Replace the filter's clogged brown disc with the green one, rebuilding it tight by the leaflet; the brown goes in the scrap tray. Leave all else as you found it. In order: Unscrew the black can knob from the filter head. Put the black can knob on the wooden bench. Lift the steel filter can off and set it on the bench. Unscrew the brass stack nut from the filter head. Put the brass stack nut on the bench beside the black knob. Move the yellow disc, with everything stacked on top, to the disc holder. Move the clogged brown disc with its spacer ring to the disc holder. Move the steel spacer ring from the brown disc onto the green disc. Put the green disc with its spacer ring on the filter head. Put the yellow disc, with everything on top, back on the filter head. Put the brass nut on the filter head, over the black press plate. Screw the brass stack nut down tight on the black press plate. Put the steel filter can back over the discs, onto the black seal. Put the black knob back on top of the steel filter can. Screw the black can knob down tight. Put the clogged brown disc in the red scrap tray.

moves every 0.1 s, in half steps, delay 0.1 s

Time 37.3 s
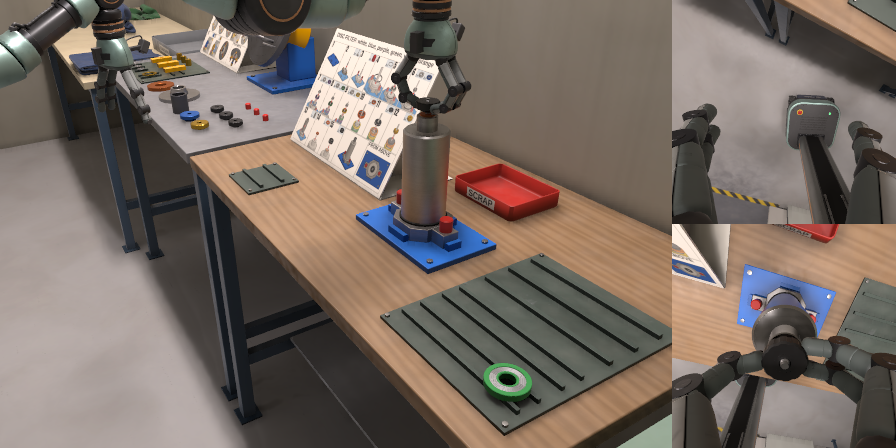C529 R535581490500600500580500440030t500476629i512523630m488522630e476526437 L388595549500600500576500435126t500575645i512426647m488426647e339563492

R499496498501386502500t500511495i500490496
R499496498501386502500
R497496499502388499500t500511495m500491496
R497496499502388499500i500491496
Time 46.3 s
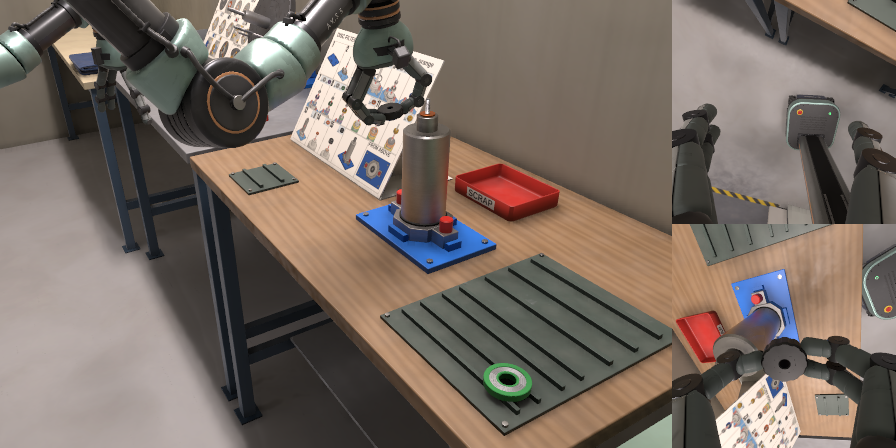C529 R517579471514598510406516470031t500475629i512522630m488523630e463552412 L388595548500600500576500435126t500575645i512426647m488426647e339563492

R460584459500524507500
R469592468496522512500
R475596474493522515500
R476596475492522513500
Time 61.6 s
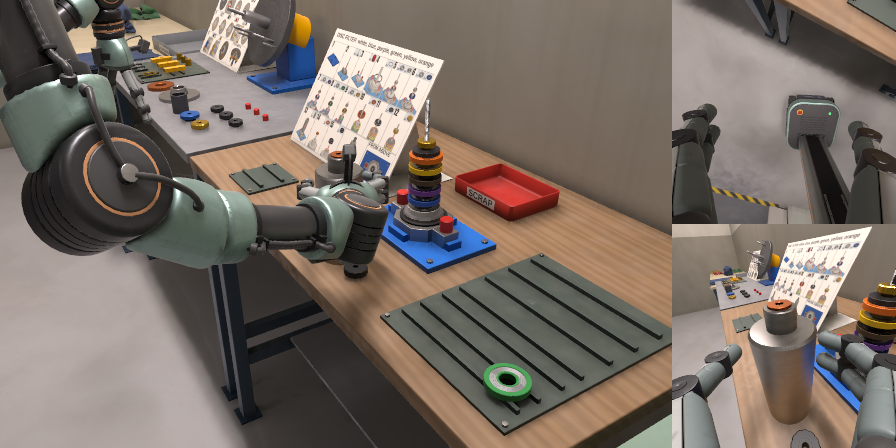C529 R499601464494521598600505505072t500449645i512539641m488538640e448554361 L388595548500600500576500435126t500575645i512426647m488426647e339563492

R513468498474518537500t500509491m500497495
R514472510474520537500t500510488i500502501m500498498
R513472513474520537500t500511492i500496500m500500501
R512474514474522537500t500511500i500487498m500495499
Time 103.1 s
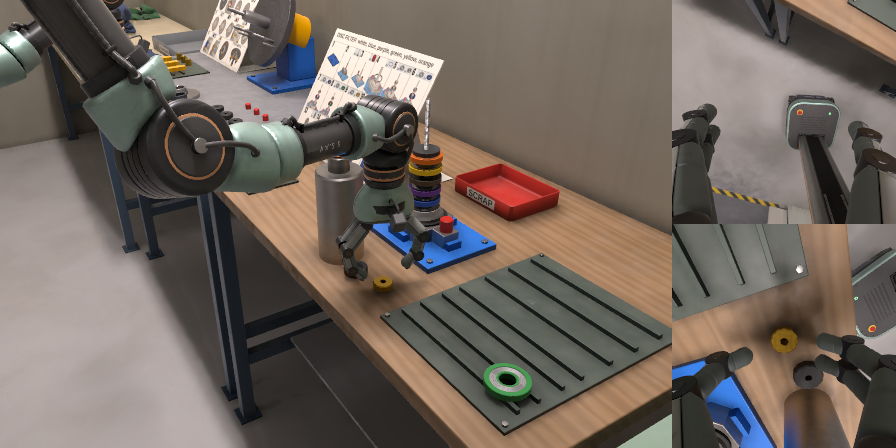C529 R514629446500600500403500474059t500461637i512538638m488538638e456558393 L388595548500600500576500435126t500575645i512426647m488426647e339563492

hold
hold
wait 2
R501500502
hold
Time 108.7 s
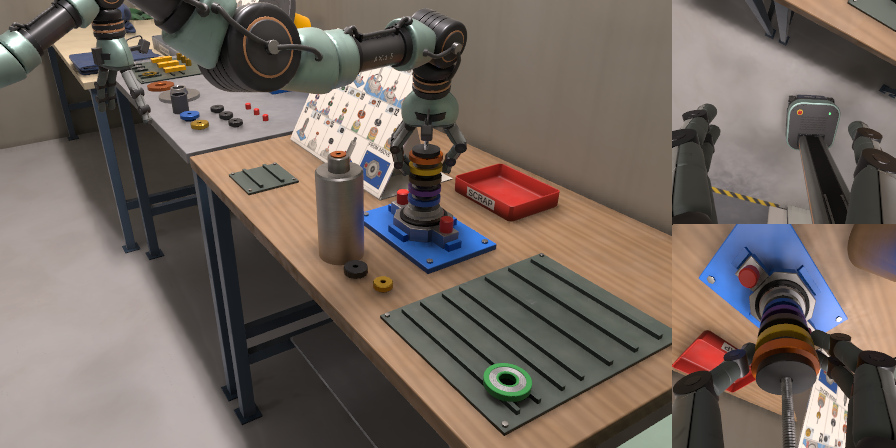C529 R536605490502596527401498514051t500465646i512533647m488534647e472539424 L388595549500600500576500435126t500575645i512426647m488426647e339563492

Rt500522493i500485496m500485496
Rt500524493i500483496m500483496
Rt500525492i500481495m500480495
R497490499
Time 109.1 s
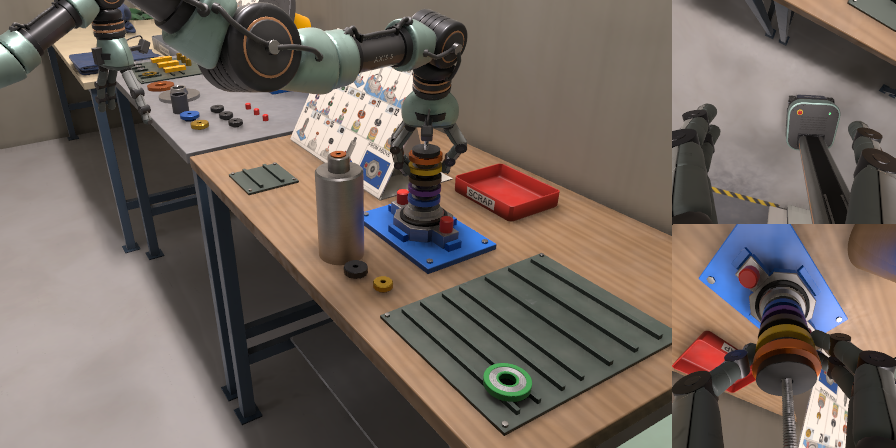C529 R536605490502596527401498514049t500467645i512533646m488534647e472539424 L388595549500600500576500435126t500575645i512426647m488426647e339563492

R497478499
R499460498
R498444497
R496428498
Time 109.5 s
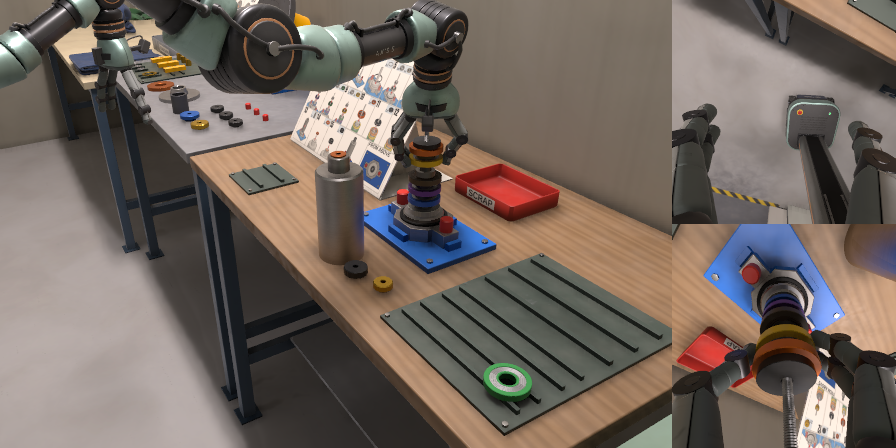C529 R536600490502596527401498514049t500467645i512533646m488534646e472540423 L389595549500600500576500435126t500575645i512426647m488426647e339563492

R496420498
R497416499
R497416499
R499418498
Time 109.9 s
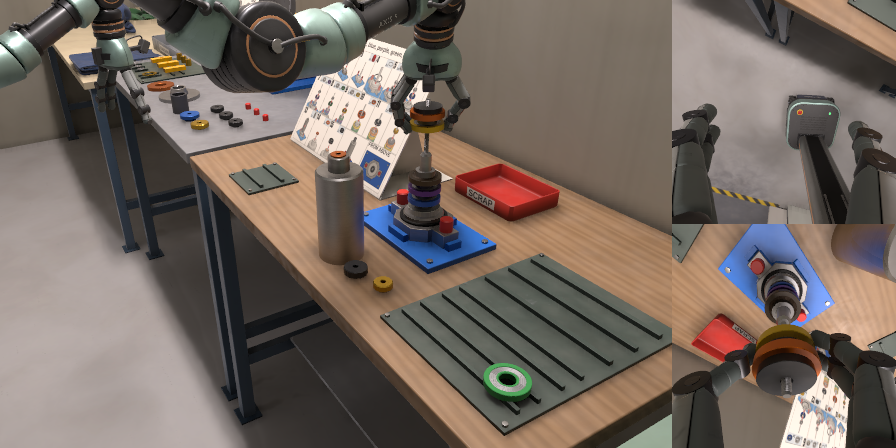C529 R536584490503596527401499514049t500467645i512533646m488534646e474539422 L388595549500600500576500435126t500575645i512426647m488426647e339563492

R498424497498502501500
R496444491497508502500
R496460481497514502500
R493478466496524505500
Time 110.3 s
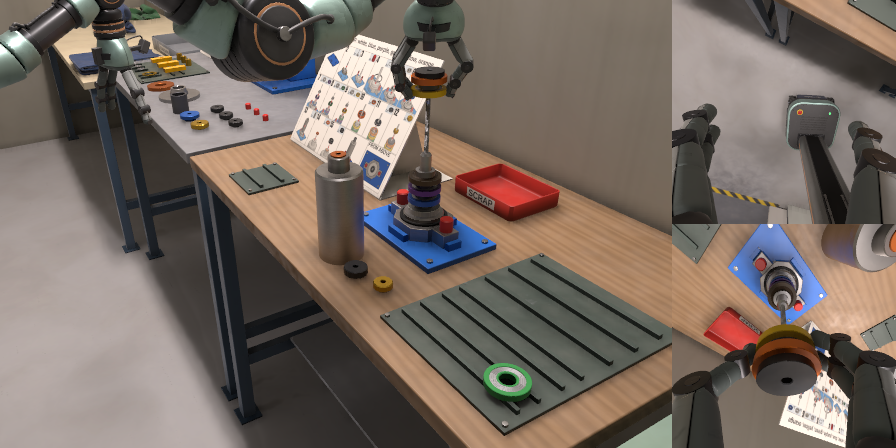C529 R536570489503597526402498518049t500467645i512533646m488534646e476536423 L388595549500600500576500435126t500575645i512426647m488426647e339563492

R491490455496536508500
R489498442492548510500
R488502433491554508500
R487502429491558508500
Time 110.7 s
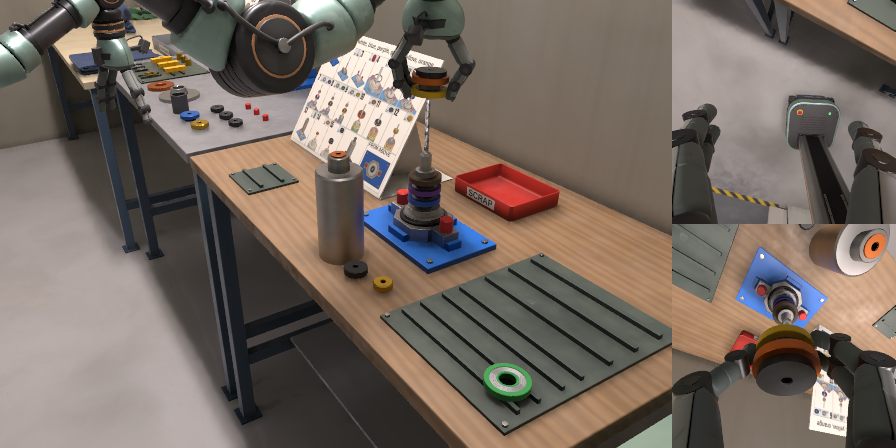C529 R534569478504598520411494545049t500467645i512533646m488534646e477539417 L388595549500600500576500435126t500575645i512426647m488426647e339563492

R487504429491560508500
R490510432490562507500
R489516435491562504500
R489522437491562504500
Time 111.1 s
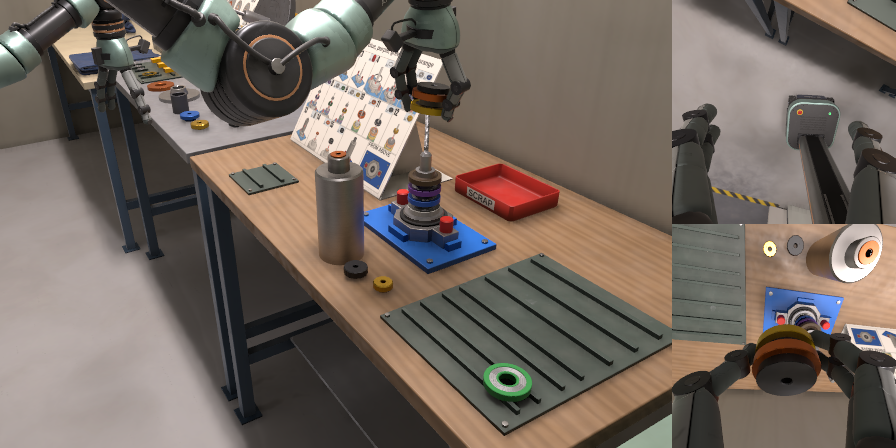C529 R532571464506599512440494580049t500467645i512533646m488534646e476542406 L388595548500600500576500435126t500575645i512426647m488426647e339563492

R489528442492562503500
R490534446493562500500
R491540448493562500500
R492544452493562497500
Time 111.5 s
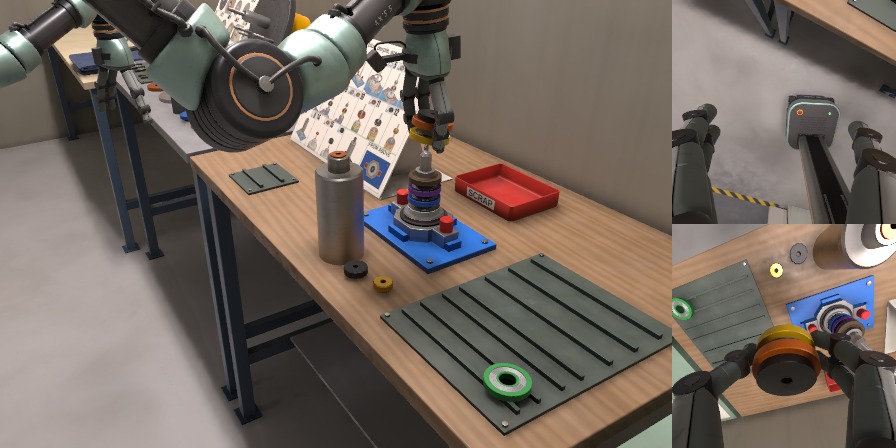C529 R531578451508600503481499598049t500467645i512533646m488534646e474545396 L388595549500600500576500435126t500575645i512426647m488426647e339563492

R491548455493562497500
R491548455494562495500
R490550454493564493500
R490550454494562492500
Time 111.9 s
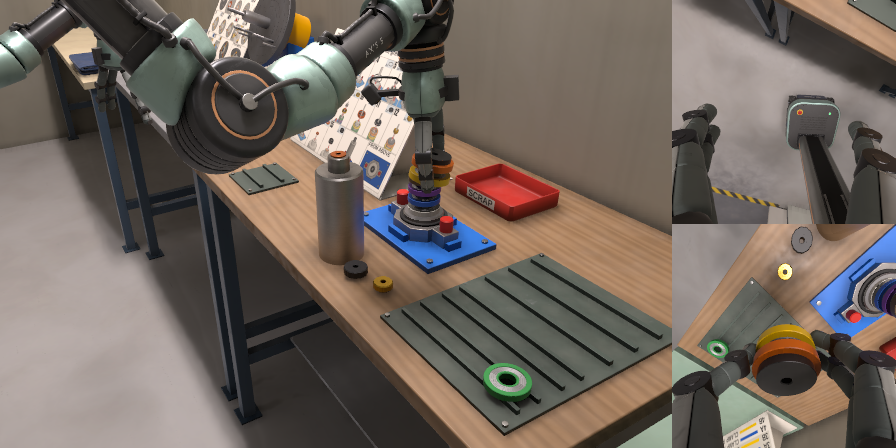C529 R530589441510599493528504596049t500467645i512533646m488534646e471548389 L389595549500600500576500435126t500575645i512426647m488426647e339563492

R491548455496560491500
R490552454495562489500
R492554457497560488500
R491564462497552488500
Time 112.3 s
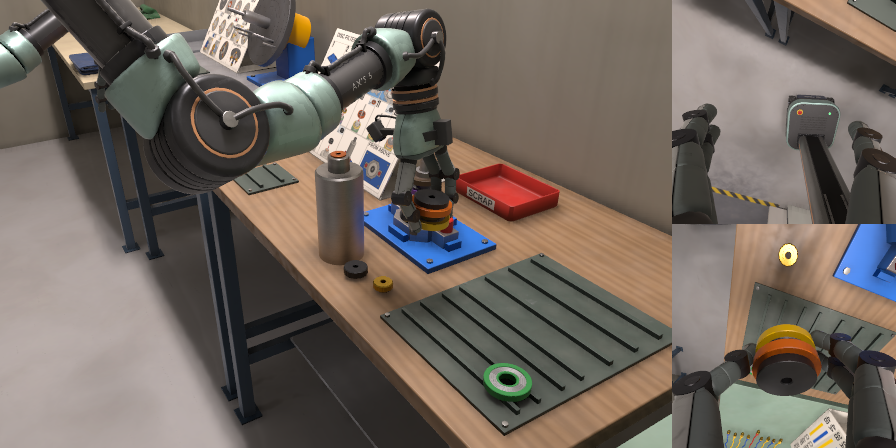C529 R528601432512598485567504574049t500467645i512533646m488534646e466551384 L389595548500600500576500435126t500575645i512426647m488426647e339563492

R492574467498544489500
R494582477497532492500
R495584486498520494500
R495574496
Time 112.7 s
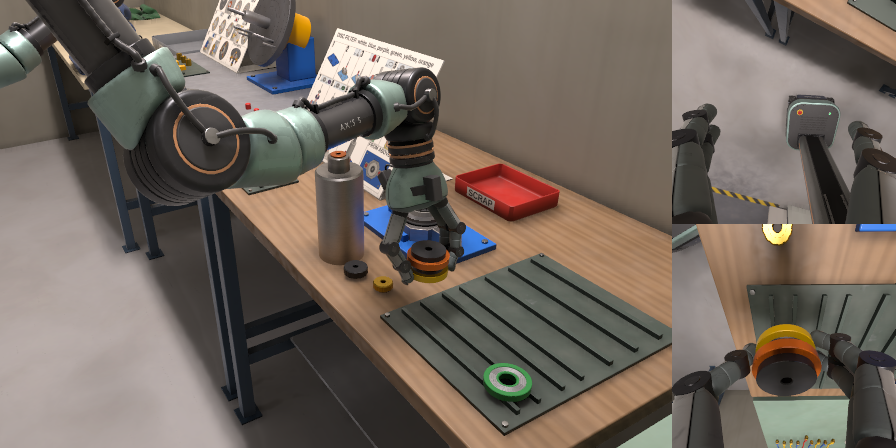C529 R527618425513597479586500552049t500467645i512533646m488534646e462554383 L388595548500600500576500435126t500575645i512426647m488426647e339563492

R496564498
R497544499
R496530498
R497516499
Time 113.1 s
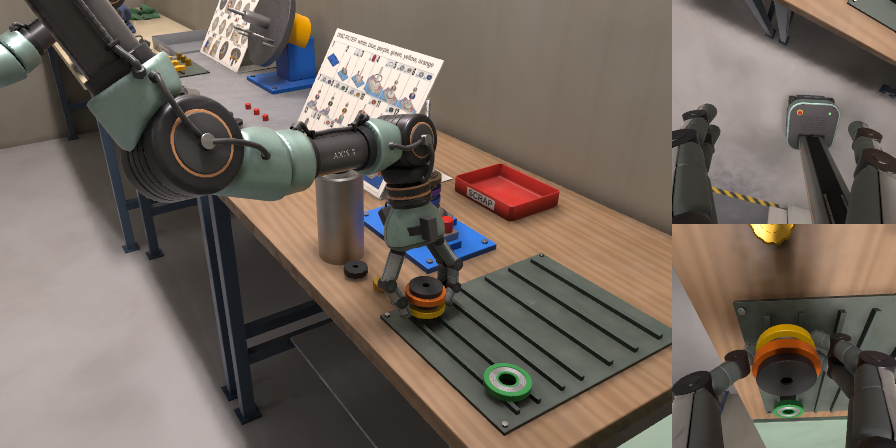C529 R527631425513597478587499550049t500467645i512533646m488534646e459556388 L389595549500600500576500435126t500575645i512426647m488426647e339563492

R497510499
R498504501
hold
hold
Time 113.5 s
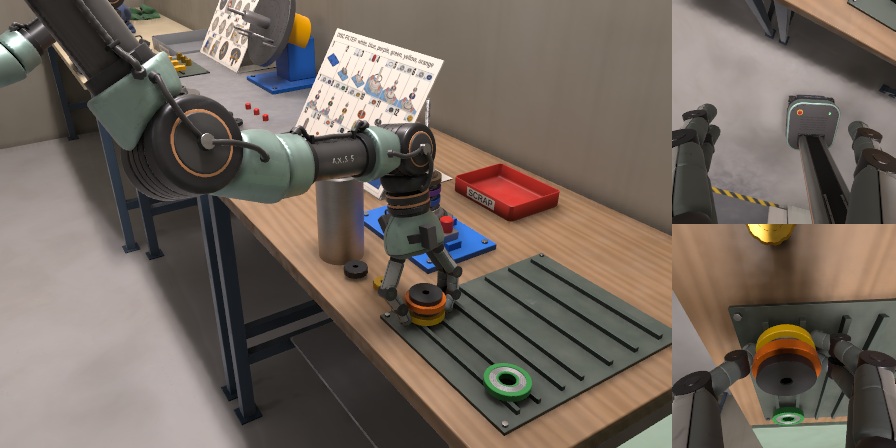C529 R527633425514597479586499550049t500467645i512533646m488533646e459556389 L388595548500600500576500435126t500575645i512426647m488426647e339563492

hold
Rt500513497i500490498m500490498
Rt500499500i500499500m500499500
Rt500499500i500501500m500501500
Rt500498500i500503500m500503500
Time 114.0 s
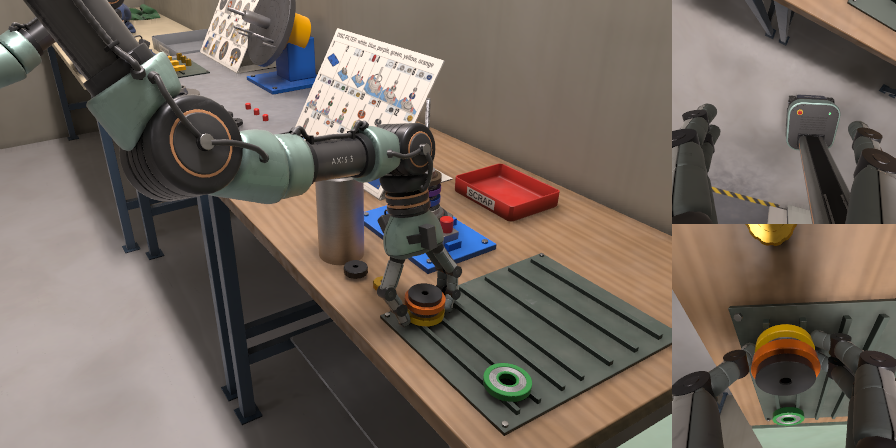C529 R527633425514597479586499550052t500465645i512533646m488534647e459556389 L388595548500600500576500435126t500575645i512426647m488426647e339563492

R499488498t500498500i500504500m500504500
R499472498t500493500i500509501m500508500
R499446498t500492500
R499424498t500494500
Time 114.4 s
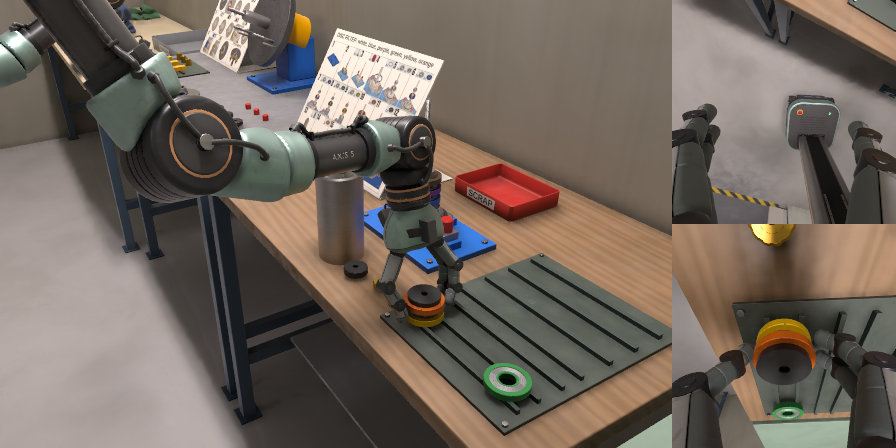C529 R527630425514597479586499550062t500460645i512539647m488540647e459556388 L388595549500600500576500435126t500575645i512426647m488426647e339563492

R499408503501492502500
R500408510502480506500
R502426521502462511500
R503450529502446513500
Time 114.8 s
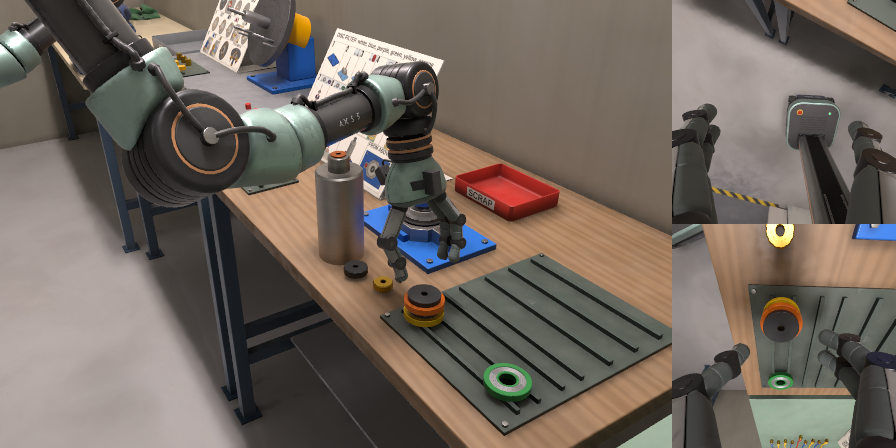C529 R527612427514597481581500559069t500456645i512542647m488543647e462554382 L388595548500600500576500435126t500575645i512426647m488426647e339563492

R503472537505430514500
R503488539506424513500
R504494541506420513500
R503496539507418510500
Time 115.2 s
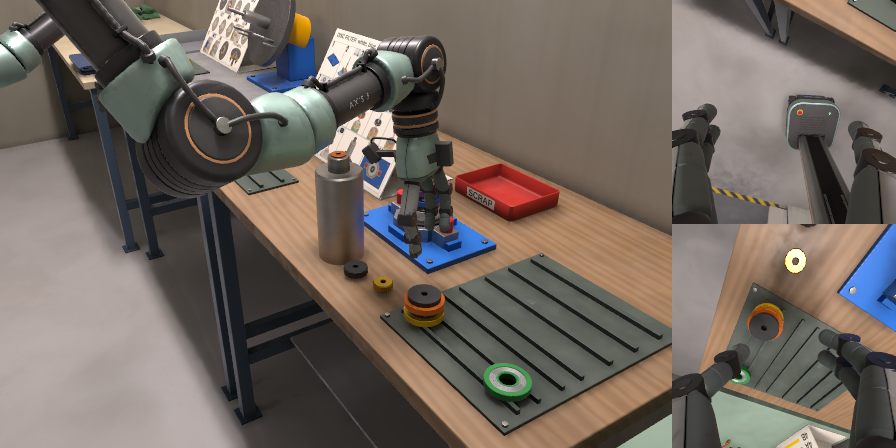C529 R529607435511599491541504591069t500456645i512542647m488543647e465552384 L389595549500600500576500435126t500575645i512426647m488426647e339563492

R504496541507418507500
R504498541508418504500
R502496542509416503500
R502496542510416500500
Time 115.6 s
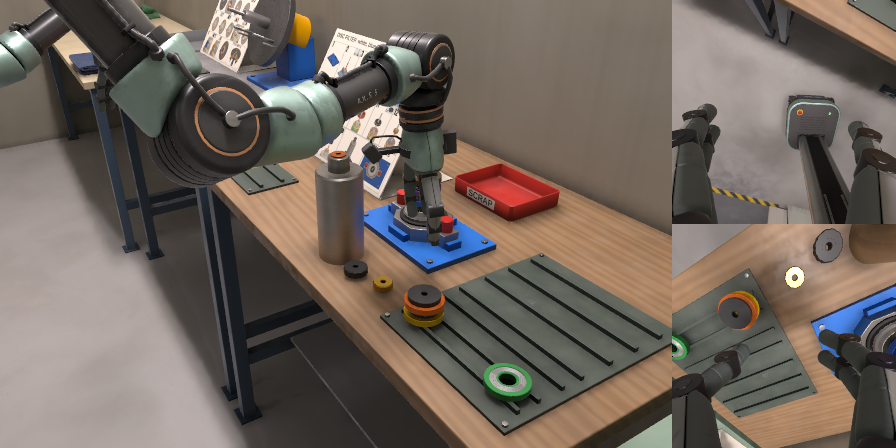C529 R530607444508600502481499598069t500456645i512542647m488543647e466551388 L388595549500600500576500435126t500575645i512426647m488426647e339563492

R504496541512418497500
R504496541513418494500
R503496539512420492500
R504496541510420490500
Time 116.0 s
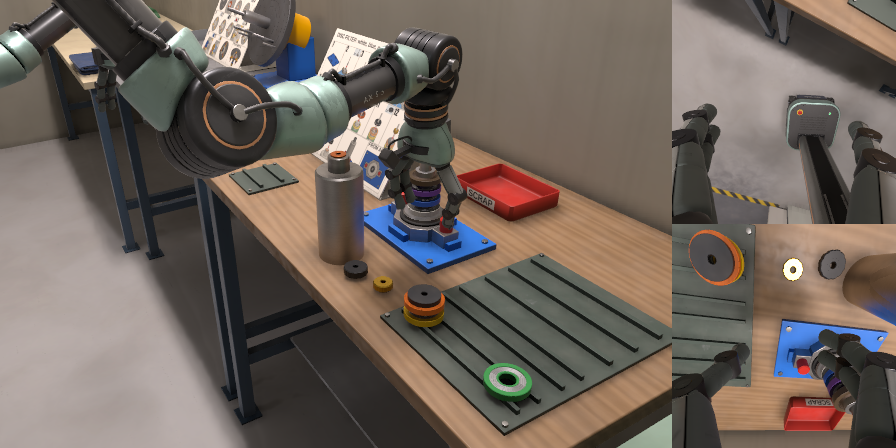C529 R531607453505599514429494570069t500456645i512542647m488543647e468551392 L388595549500600500576500435126t500575645i512426647m488426647e339563492

R504498545511422488500
R505498550511432488500
R505500560510448490500
R506502566507468493500
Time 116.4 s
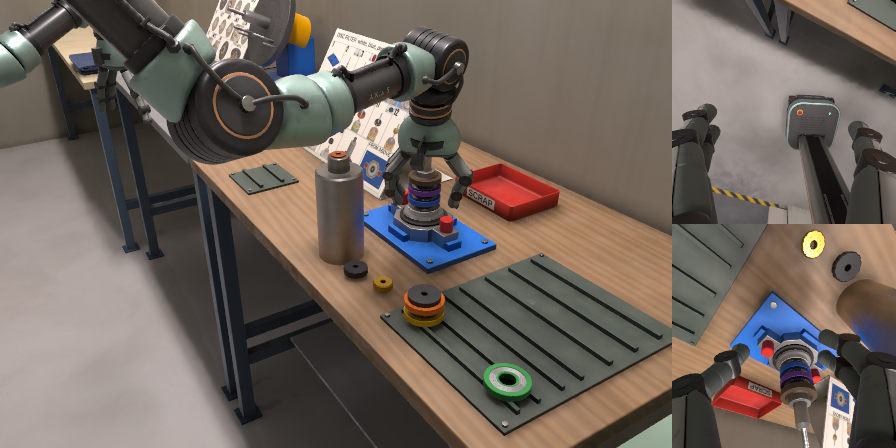C529 R532607464503597524403497524069t500456645i512542647m488543647e469550398 L388595548500600500576500435126t500575645i512426647m488426647e339563492

R505502553502486496500
R502500535
R500500514
R498498504502500499500
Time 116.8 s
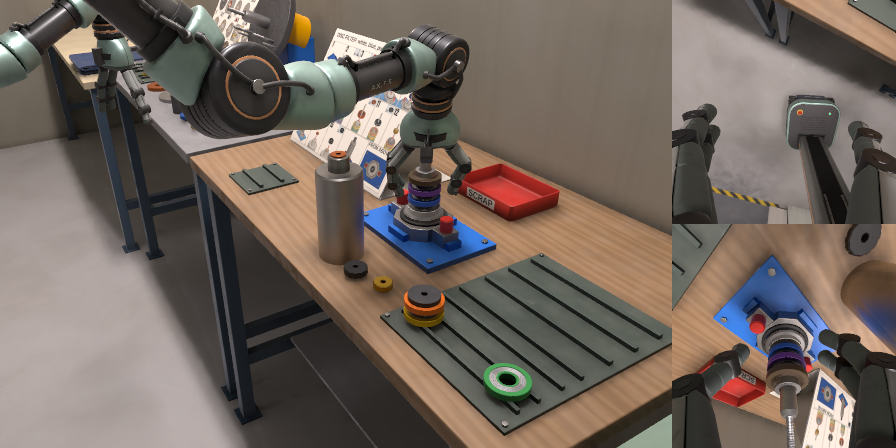C529 R534607474502596526401498514069t500456645i512542647m488543647e470548408 L388595549500600500576500435126t500575645i512426647m488426647e339563492

hold
hold
R499500506
R501502516
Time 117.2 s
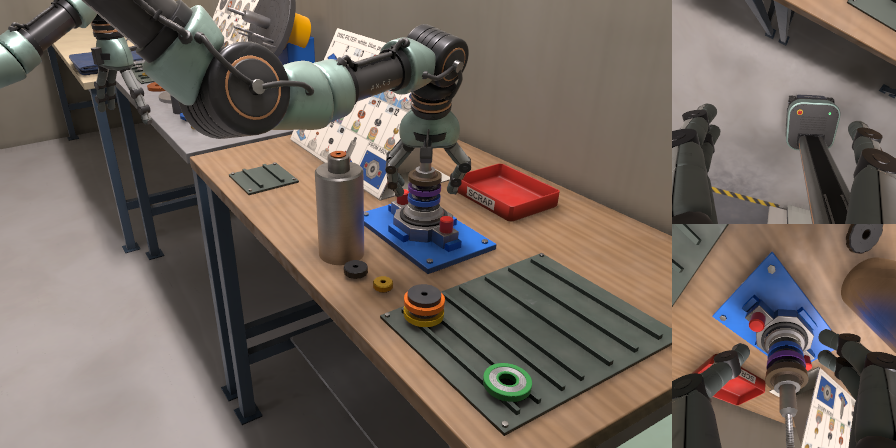C529 R534608474502596527401499514069t500456645i512542647m488543647e470548409 L388595548500600500576500435126t500575645i512426647m488426647e339563492

R504504534
R506506544
R504504548
R503500547
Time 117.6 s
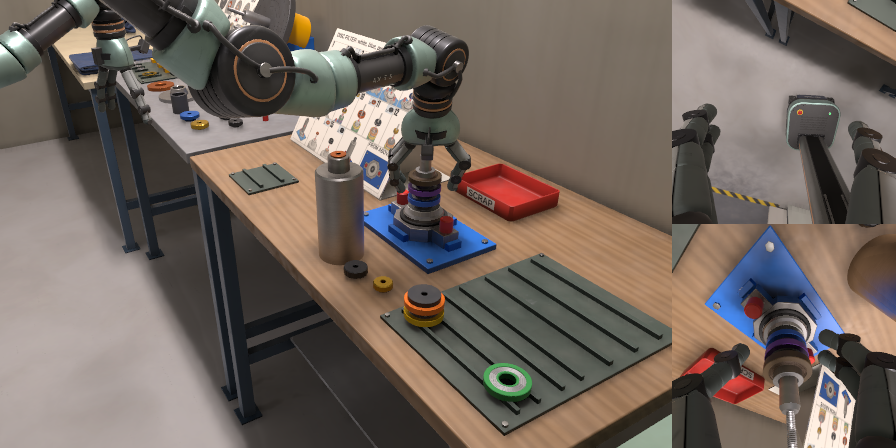C529 R535609482502596527401498514069t500456645i512542647m488543647e471544416 L388595549500600500576500435126t500575645i512426647m488426647e339563492

R502498538
R500498524
R500496510
hold
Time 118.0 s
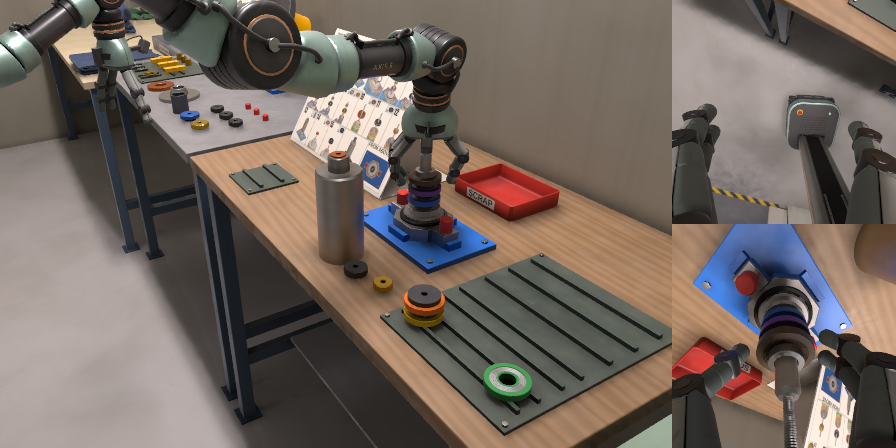C529 R536610489502596527401498514069t500456645i512542647m488543647e473539425 L388595549500600500576500435126t500575645i512426647m488426647e339563492

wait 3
Rt500504500i500496500m500496500
Rt500512500i500488500m500488500
Rt500512500m500488500
Rt500512500i500488500m500488500
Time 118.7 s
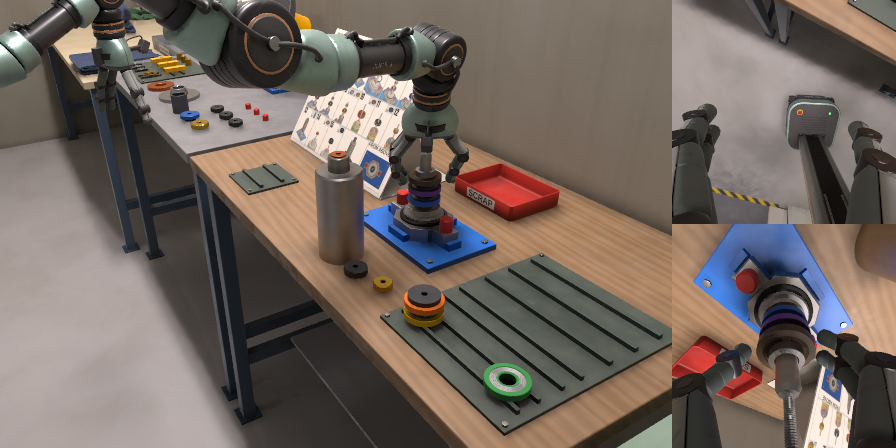C529 R536609489502596527401499514061t500460645i512538647m488539647e473539425 L388595549500600500576500435126t500575645i512426647m488426647e339563492

Rt500502499i500498499m500498499
Rt500512497i500492498m500491498
Rt500521494i500485496m500484496
Rt500523493i500483496m500483496
Rt500524492i500480495m500480495
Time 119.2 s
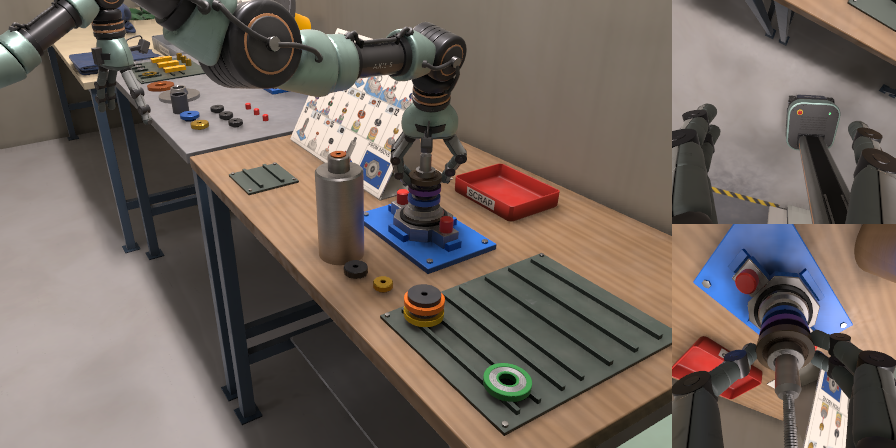C529 R536610489502596527401499514049t500467645i512533647m488534646e473539425 L388595549500600500576500435126t500575645i512426647m488426647e339563492

R497488499t500524493m500479495
R496478498
R498460497
R499442498
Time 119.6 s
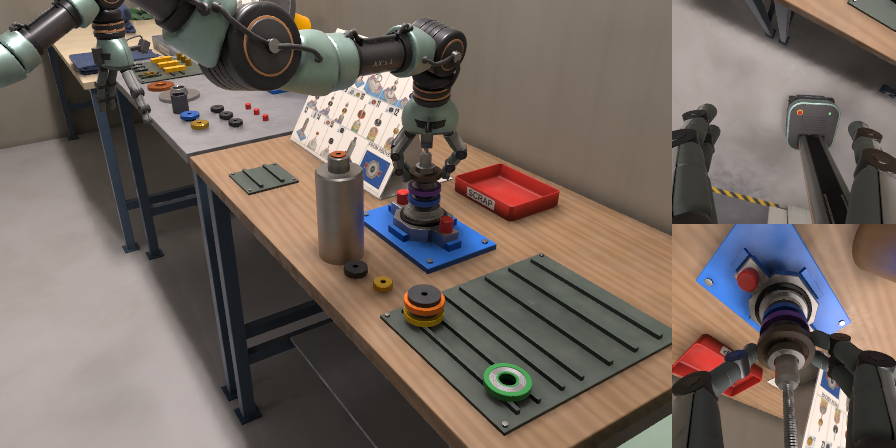C529 R536607489502596527401499514049t500468645i512533646m488534646e472539424 L388595549500600500576500435126t500575645i512426647m488426647e339563492

R499426498
R498418497
R498414497
R497414499
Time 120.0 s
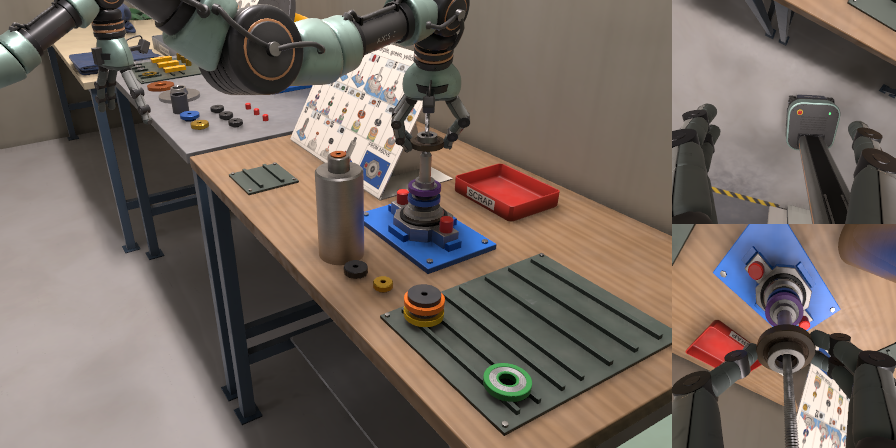C529 R536591489503596527401499514049t500468645i512533646m488534646e473540422 L388595549500600500576500435126t500575645i512426647m488426647e339563492

R497416499
R497418499
R498428494498504501500
R498444487497508502500
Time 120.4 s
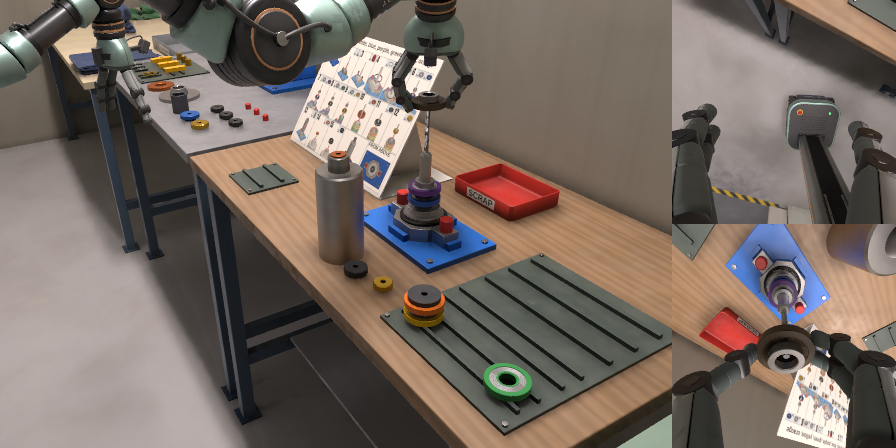C529 R536574489503596527401499514049t500468645i512533646m488534646e475537422 L388595549500600500576500435126t500575645i512426647m488426647e339563492

R499464477496518505500
R498482465495528506500
R498496448493542507500
R499500435491552508500
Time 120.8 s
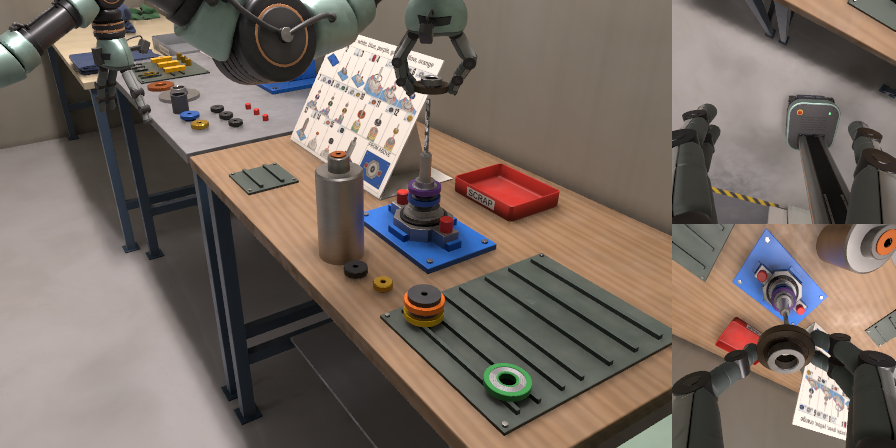C529 R536568484503597523405496531049t500468645i512533646m488534646e477536421 L388595549500600500576500435126t500575645i512426647m488426647e339563492

R499502428492558510500
R500504425491560508500
R500508425490562507500
R498512426492564506500
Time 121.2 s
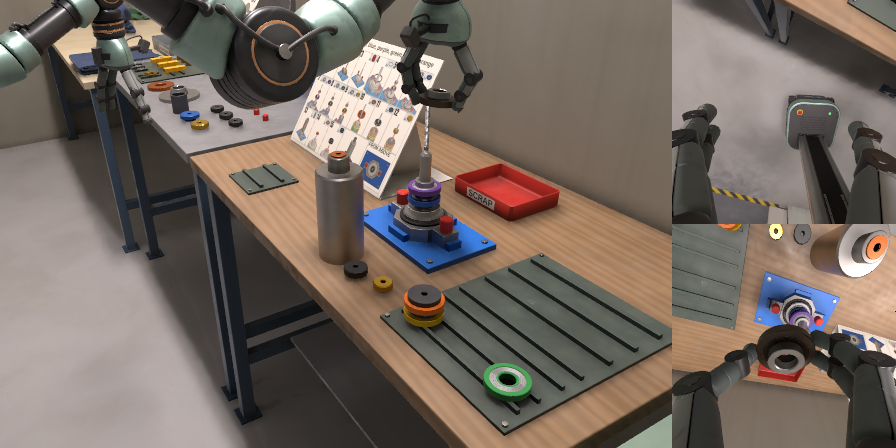C529 R536569468506599515427494568049t500468645i512533646m488534646e478540410 L388595548500600500576500435126t500575645i512426647m488426647e339563492

R498520426492564506500
R500526425492564503500
R500534425491564501500
R499540428493564500500
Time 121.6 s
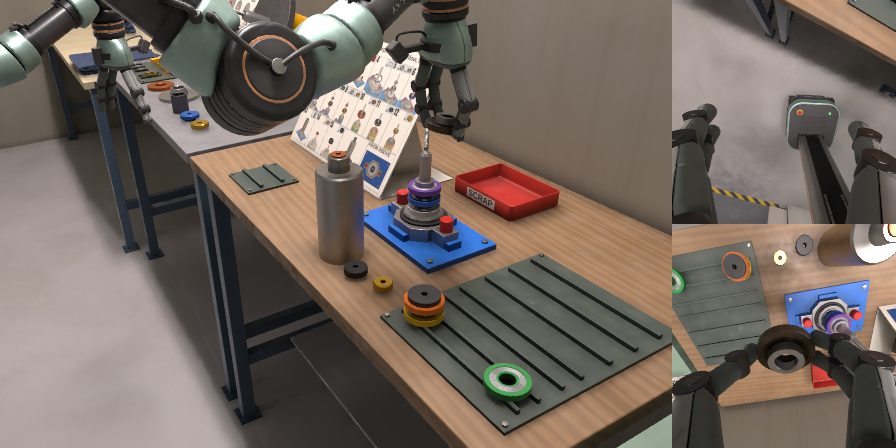C529 R537575452508600506466497594049t500468645i512533646m488534646e478542398 L388595549500600500576500435126t500575645i512426647m488426647e339563492

R499546428492566498500
R498550426493566497500
R497552429494564495500
R497554429494564495500
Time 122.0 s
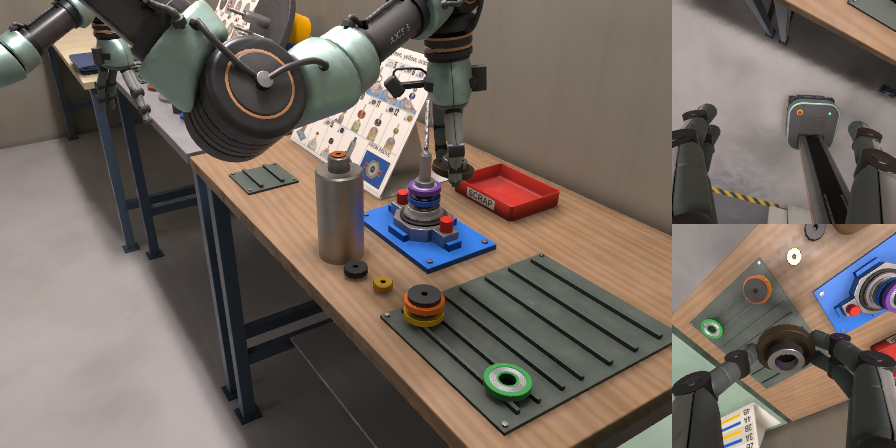C529 R537585437509600496513502599049t500468645i512533646m488534646e476543386 L388595549500600500576500435126t500575645i512426647m488426647e339563492

R499552428494564492500
R499552428495562489500
R498554426495564489500
R497556429495564489500
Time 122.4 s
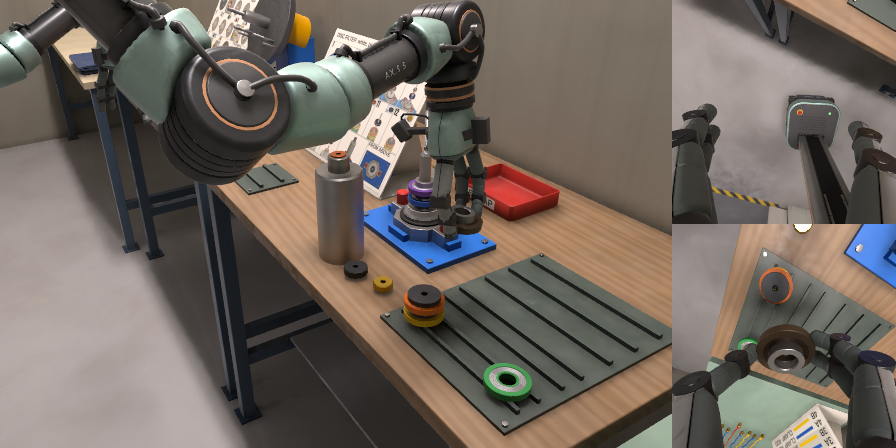C529 R537597422512598487556504583049t500468645i512533646m488534646e473544375 L389595548500600500576500435126t500575645i512426647m488426647e339563492

R499562438497556488500
R499568450497544488500
R498578465499532491500
R495586479498520494500
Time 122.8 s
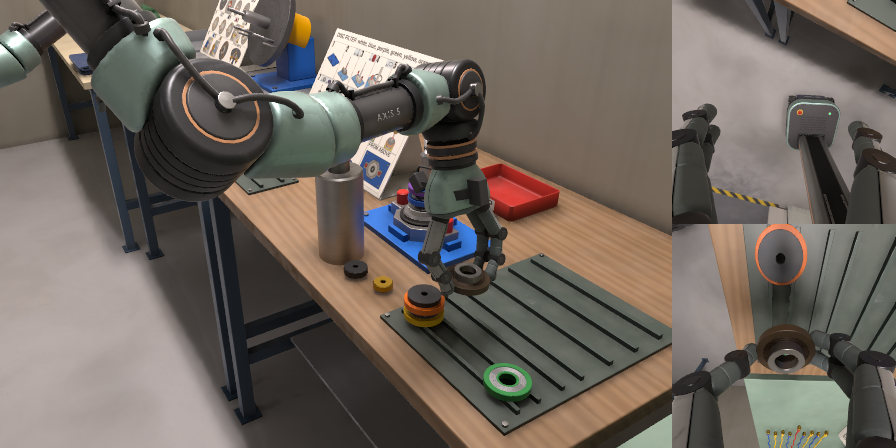C529 R538612409513597480583500555049t500468645i512533646m488534646e469545370 L389595548500600500576500435126t500575645i512426647m488426647e339563492

R495580489
R498568497499502498500
R497550499
R496534501
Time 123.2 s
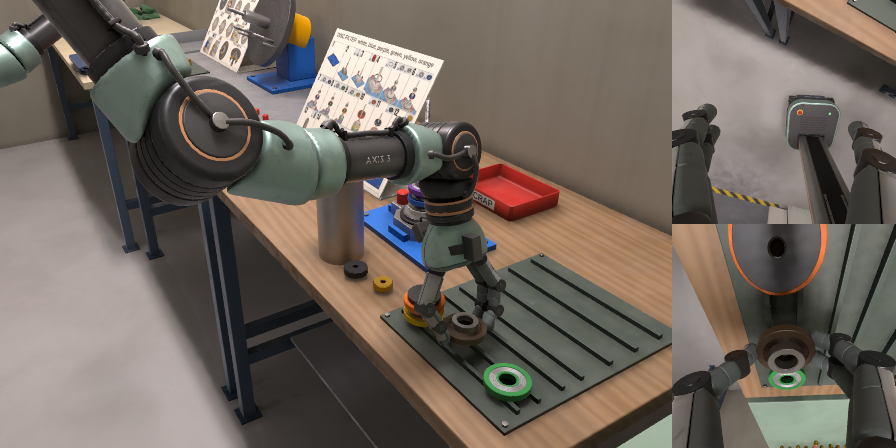C529 R537629407513597478587500550049t500468645i512533646m488534646e466550376 L389595549500600500576500435126t500575645i512426647m488426647e339563492

R497520499
R497512499
R498504501
hold
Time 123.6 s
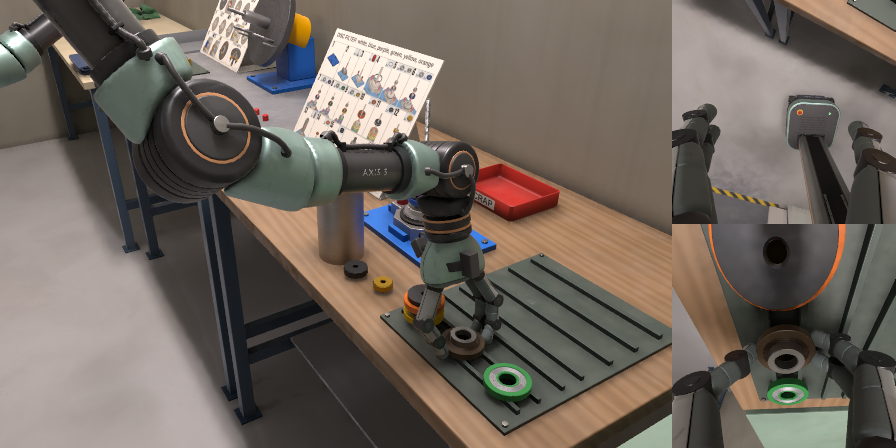C529 R537633407513597478587499550049t500468645i512533646m488534646e465551380 L389595548500600500576500435126t500575645i512426647m488426647e339563492

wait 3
Rt500518496i500485497m500484497
Rt500506499i500495499m500495499
R498500497500498500500t500499500i500501500m500501500
R499498498t500498500i500502500m500502500
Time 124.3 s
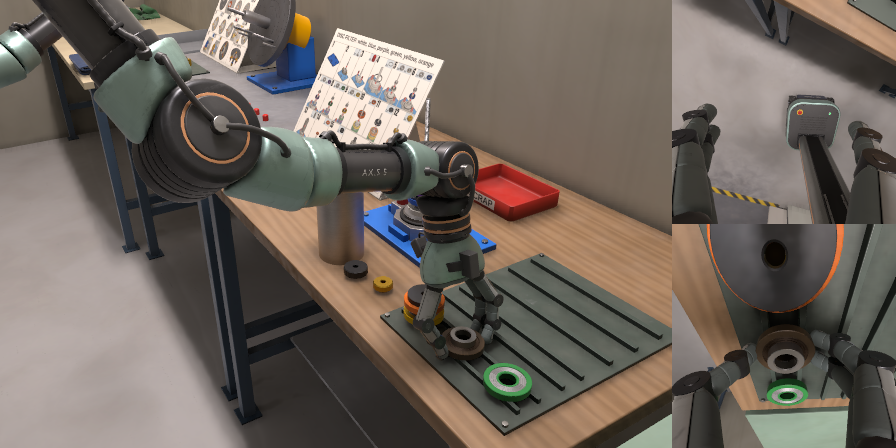C529 R537633407514597478587499550050t500467645i512533646m488534646e465551380 L388595548500600500576500435126t500575645i512426647m488426647e339563492

R497490499500500500500t500498500i500504500m500503500
R497480499501502502500t500497500i500505500m500504500
R501472497508502504500t500494500i500505500m500505500
R502468496516500509500t500495500m500503500
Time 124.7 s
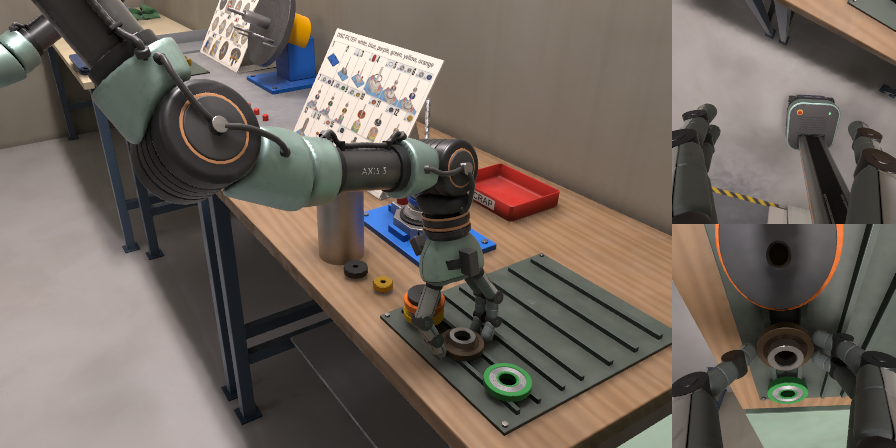C529 R537632407513597479587499550056t500464645i512536646m488537646e465551379 L389595549500600500576500435126t500575645i512426647m488426647e339563492

R501472494522500514500
R501478494523500516500
R499482496522500514500
R499486498517500510500
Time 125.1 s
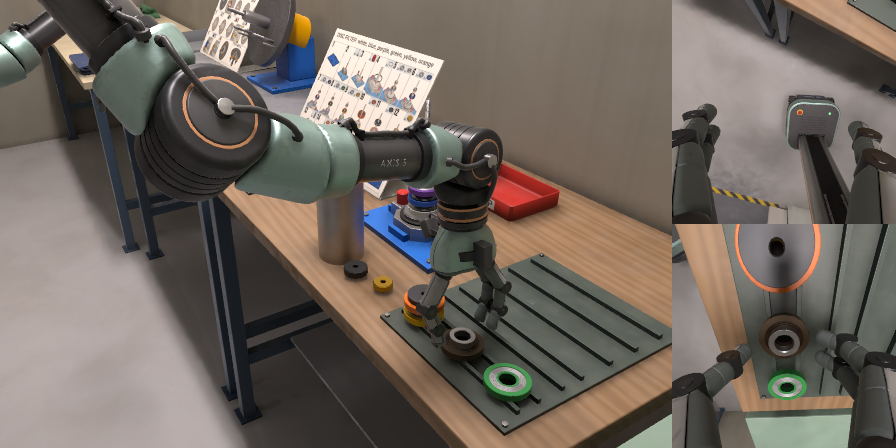C529 R538626406505600493587500550064t500459645i512539646m488539646e469546372 L388595548500600500576500435126t500575645i512426647m488426647e339563492

hold
hold
R497496499
hold
